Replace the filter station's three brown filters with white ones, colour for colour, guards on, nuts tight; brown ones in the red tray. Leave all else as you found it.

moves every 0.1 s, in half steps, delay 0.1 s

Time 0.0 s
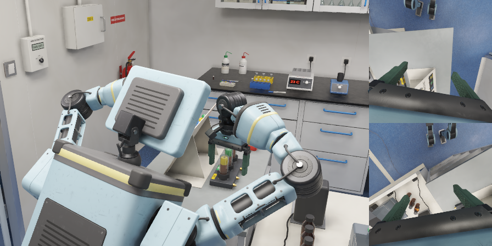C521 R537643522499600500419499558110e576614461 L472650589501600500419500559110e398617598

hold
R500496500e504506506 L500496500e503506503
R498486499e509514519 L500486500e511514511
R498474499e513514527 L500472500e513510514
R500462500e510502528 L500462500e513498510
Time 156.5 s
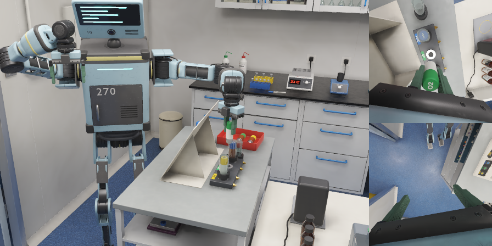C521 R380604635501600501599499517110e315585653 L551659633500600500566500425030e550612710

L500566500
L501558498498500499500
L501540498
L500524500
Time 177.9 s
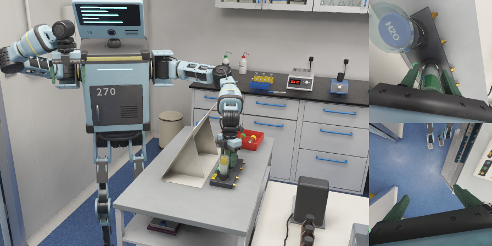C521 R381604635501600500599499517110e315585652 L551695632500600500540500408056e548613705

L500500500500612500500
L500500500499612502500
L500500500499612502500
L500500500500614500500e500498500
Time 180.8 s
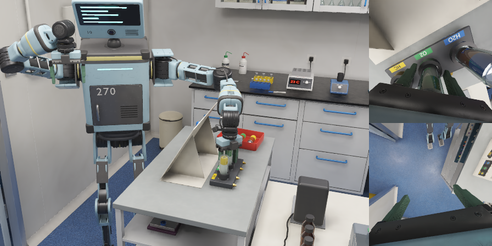C521 R380604635501600501599499517110e315585653 L551695633500600500584500555067e548617706

L500500500500388500500e499494497
L500500500500386500500
L500498500500386500500
L499500502501386498500
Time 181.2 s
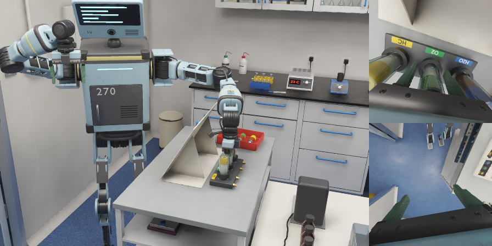C521 R380604635501600500599499517110e315585653 L551695633500600500515500599067e548616706

L500500500501388498500
L500500500500388500500e501494498
L500500500498388499500
L500500500499386497500
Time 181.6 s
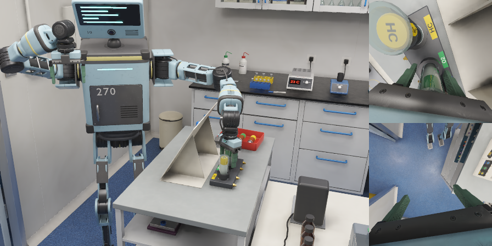C521 R380604635501600501599499517110e315585653 L552695633500600500435499576067e548615706

L500498500501386498500
L500500500500386500500
L500502500500386500500e499494497
L500500500500386500500
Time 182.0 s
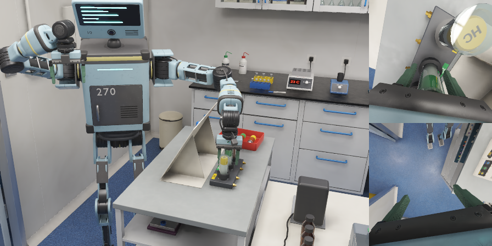C521 R380604635501600500599499517110e315585652 L551695633500600500400500500067e548615706

L498500499501386498500
L500500500501388498500
L500500500500388500500
L500500500500386500500
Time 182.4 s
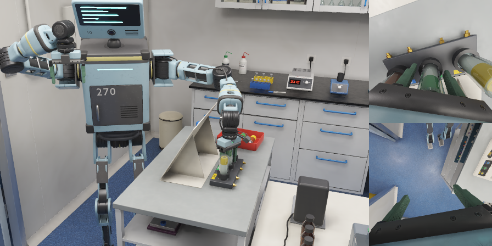C521 R380604635501600501599499517110e315585652 L551695633500600500435500424067e548615705

L500500500501388498500e499492497
L500500500501388498500
L500500500501388498500
L500500500500396500500
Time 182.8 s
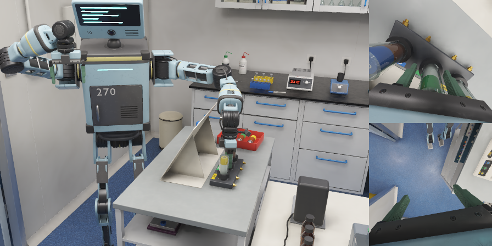C521 R380604635501600501599499517110e315585652 L551695633500600500515500401067e548614705

L500500500500436500500
L500500500500478500480
L500500500500496500500
hold
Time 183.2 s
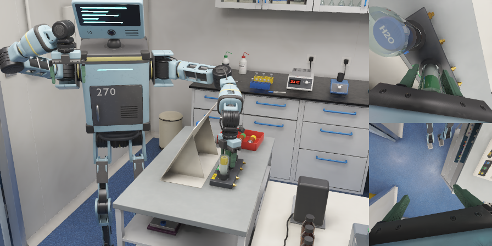C521 R380604635501600500599499517110e315585652 L552695633500600500552500414056e548614705

hold
L500500500500508500500
L500500500500548500500
L500500500500590500500e498498499
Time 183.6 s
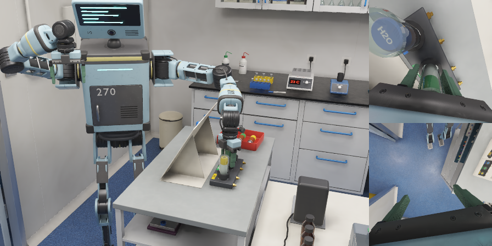C521 R380604635501600500599499517110e315585652 L552695633500600500538500408056e548614705

L499500502500608500500
L499500502500612500500
L499500502499612502500
L499500502501614503500
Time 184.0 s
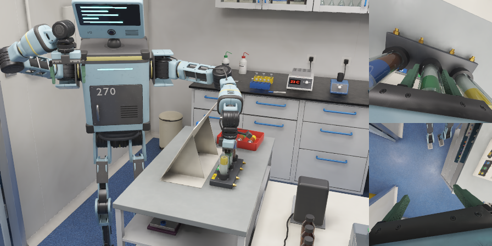C521 R381604635501600501599499517110e315585653 L552695632500600500467500406056e548614705

L499500502499612502500e501498498
L499500502499612502500
L499500502499614502500
L499500502501612503500
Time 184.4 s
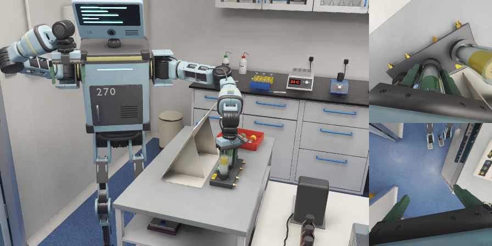C521 R380604635501600501599499517110e315585652 L552695632500600500407500463056e548614705

L499500502501612503500
L499500502501614503500
L499500502501612503500e500498500
L499500502501612503500
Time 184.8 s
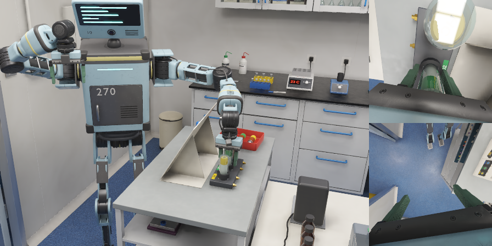C521 R380604635501600500599499517110e315585652 L551695632501600500411501546056e548616706

L499500502501614503500
L499500502503614503500
L499500502504612502500
L499500502502612501500
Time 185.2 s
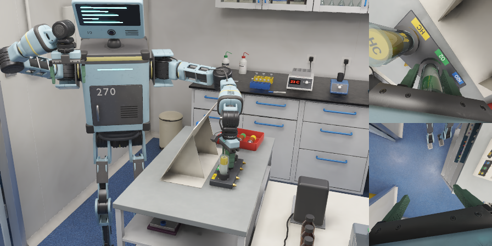C521 R380604635501600500599499517110e315585652 L551695632500600499477501597056e548616706

L499500502502612501500e498498495
L500500500502612501500
L500500500502604501500
L500500500503564499500
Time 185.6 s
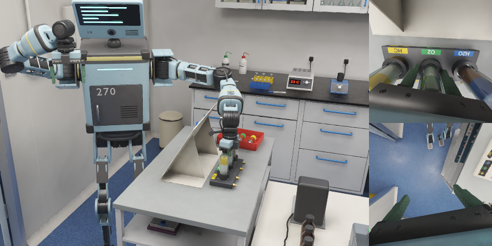C521 R380604635501600501599499517110e315585652 L551695633500600500564500577056e548617706

L500500500501524498511
hold
hold
hold
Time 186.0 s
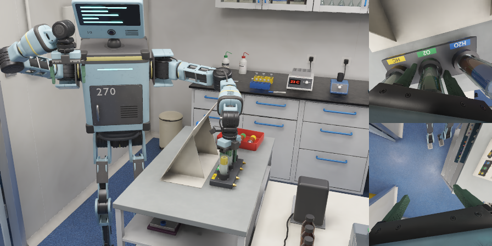C521 R380604635501600501599499517110e315585652 L551695633500600500572500569067e548617706

hold
hold
L500500500500452500500
L500500500500404500500
L500500500500388500500e499494497
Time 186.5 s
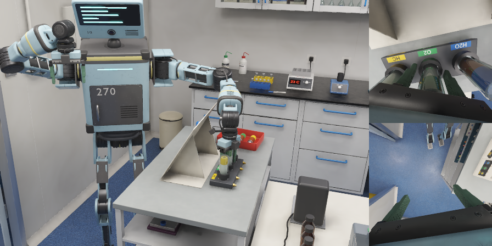C521 R380604635501600500599499517110e315585652 L551695633500600500561500579067e548617706

L500500500500388500500
L500500500500386500500
L499502502501388498500
L500500500501388498500
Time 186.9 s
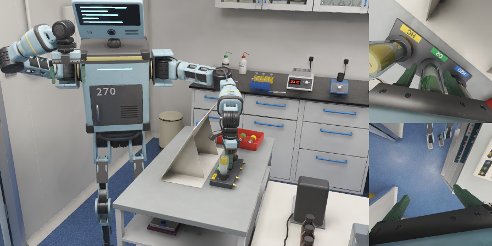C521 R380604635501600500599499517110e315585653 L551695633500600500481500598067e548616706

L500498500500386500500e501492498
L500500500500388500500
L500500500501388498500
L500500500501386498500
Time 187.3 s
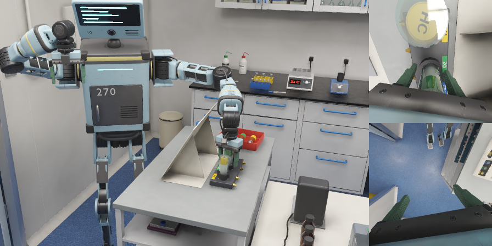C521 R380604635501600501599499517110e315585652 L551695633499600500414499550067e548615705

L500500500501386498500
L500500500499388497500
L500500500498388499500e500492500
L500500500500388500500
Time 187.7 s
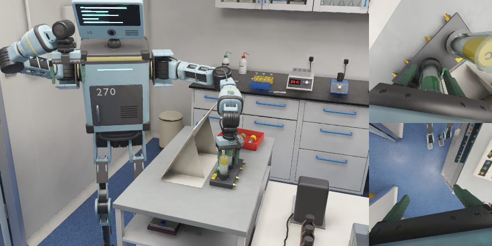C521 R380604635501600500599499517110e315585652 L551695633500600500406500467067e548615706

L500500500500388500500
L500502500501386498500
L500500500501388498500
L500498500500388500500e499492497
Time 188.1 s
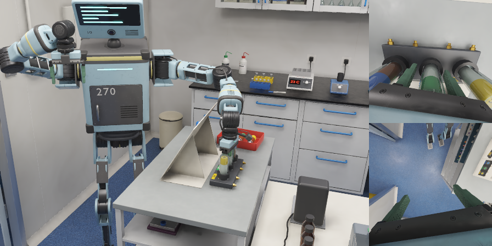C521 R380604635501600501599499517110e315585652 L552696633500600500463500407067e548614705

L500500500500386500500
L500498500501386498500
L499502502501396498500
L500500500500434500500
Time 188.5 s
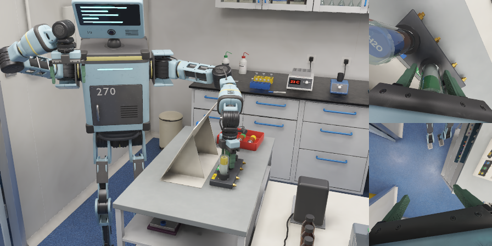C521 R380604635501600500599499517110e315585653 L551695633500600500546500411067e548613705

L500500500500476500480
hold
hold
hold
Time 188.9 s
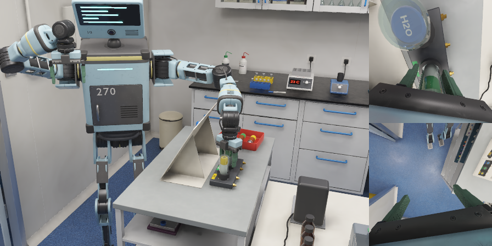C521 R380604635501600501599499517110e315585653 L552695633500600500570499428056e548613705

L500500500500508500500
L500500500500548500500
L498500499501588503500
L498500499501606503500e500498500
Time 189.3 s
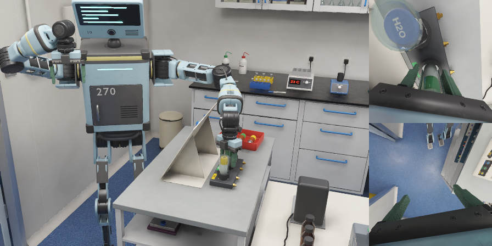C521 R380604635501600501599499517110e315585653 L552695633500600500550499413056e548614705

L497500501499608502500
L497500501500610500500
L499500502502610501500
L499500502502608501500
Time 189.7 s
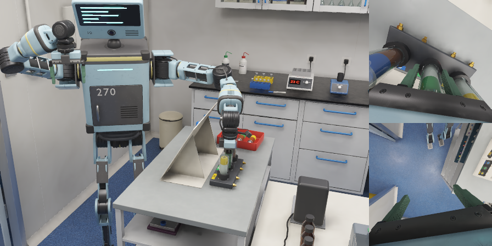C521 R381604635501600500599499517110e315585652 L552696632500600500481500402056e548614705

L499500502500608500500
L499500502499610502500e498498499
L499500502502610501500
L499500502502608501500
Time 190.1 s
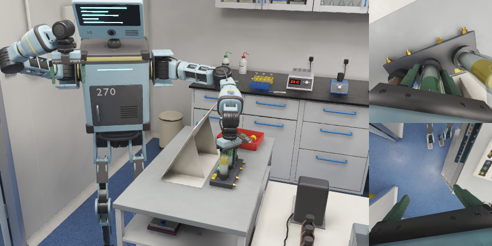C521 R380604635501600501599499517110e315585652 L552696632500600499414500448056e548615705

L499500502501608503500
L499500502501608503500
L499500502501610503500
L499500502501610503500
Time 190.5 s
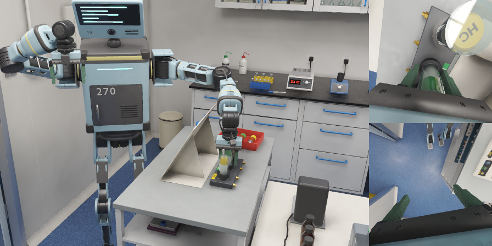C521 R380604635501600501599499517110e315585653 L551696632500600500404500527056e548616706

L499500502501608503500e501496498
L501500503501608503500
L501500503502610501500
L501500503502608501500
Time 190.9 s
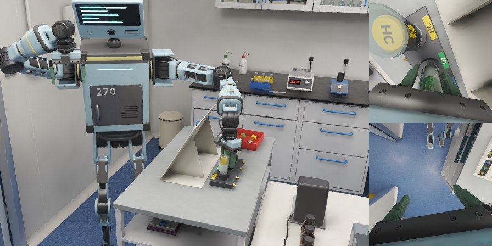C521 R380604635501600501599499517110e315585652 L551696632500600499455501590056e548616706

L502500501502606501500
L502500501502594501500
L502500501502580501500
L502500501503560499500
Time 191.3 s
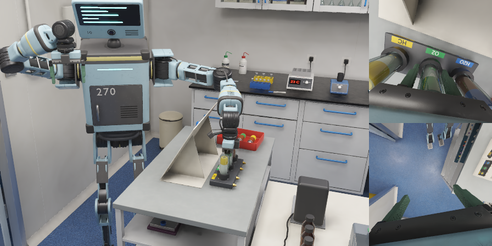C521 R380604635501600500599499517110e315585652 L551696633500600499531501595056e548617706

L500500500501540498500e497494497
L500500500501524498500
hold
hold
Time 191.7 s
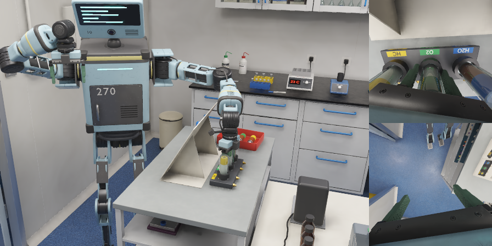C521 R380604635501600500599499517110e315585653 L552696632500600500558500582056e548616706

hold
L499500502500508500511
hold
hold
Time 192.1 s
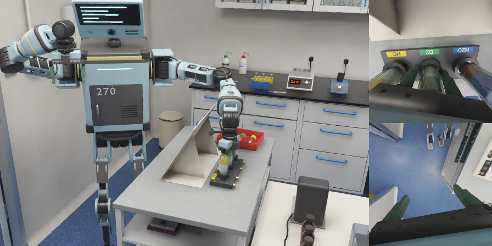C521 R380604635501600501599499517110e315585653 L551696633500600500559500581064e548616706

hold
hold
hold
L500476500
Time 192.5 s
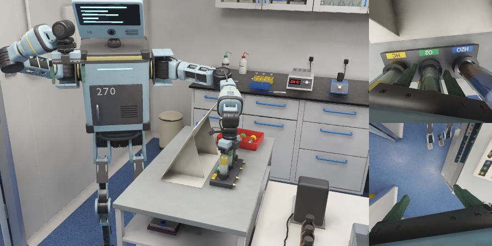C521 R380604635501600501599499517110e315585653 L551696633500600500560500580067e548616706

L501448498
L501422498
L499408502
L501410507
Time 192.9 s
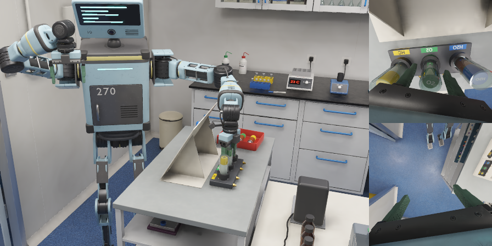C521 R380604635501600500599499517110e315585653 L552686633500600499561500580067e549613708

L507424518502498501500
L515456541502496501500
L522484566500494500500
L526502576500494500500
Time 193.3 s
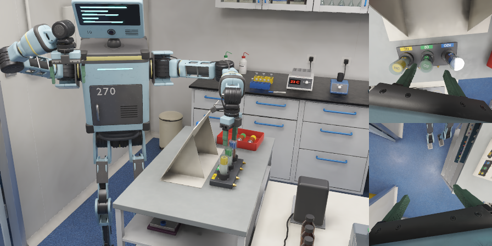C521 R380604635501600501599499517110e315585653 L554670639500600500559500581067e553608719

L525508574502494501500
L516516550502496501500
L507520525
L503514508
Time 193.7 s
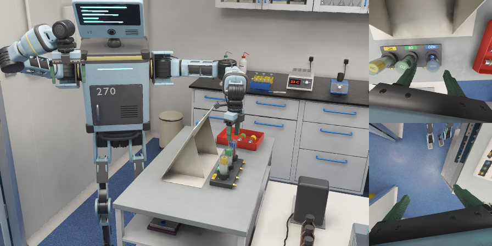C521 R381604635501600500599499517110e315585653 L558671652500600500556500583067e556610729

hold
L500502500500498500500
hold
L500500500
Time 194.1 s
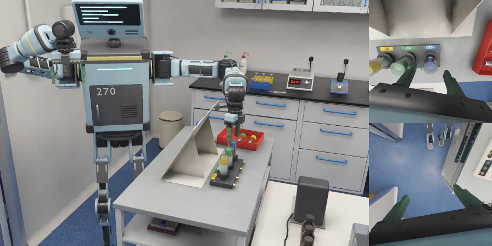C521 R380604635501600501599499517110e315585653 L558673653500600500555500583067e556610730

hold
hold
L500504500500538500500
L500512500500572500500e500496500
L498524499500572500500
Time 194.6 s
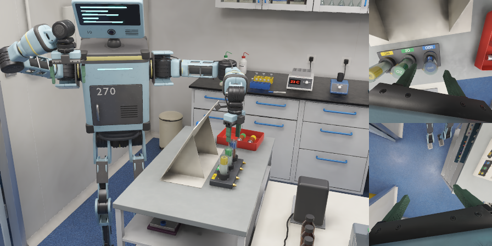C521 R380604635501600500599499517110e315585653 L558674653500600500575500566067e556610730

L499536497500556500500
L500558500500530500500
L501574503
L501570503
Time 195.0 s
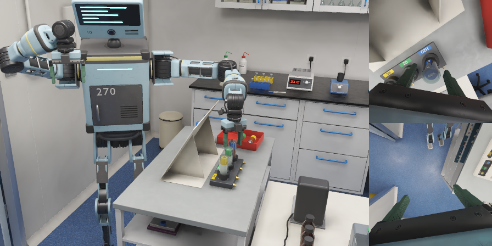C521 R380604635501600500599499517110e315585652 L558686653500600500590499544067e556613728

L500554500
L500538500
L500524500500500500480
L500510500
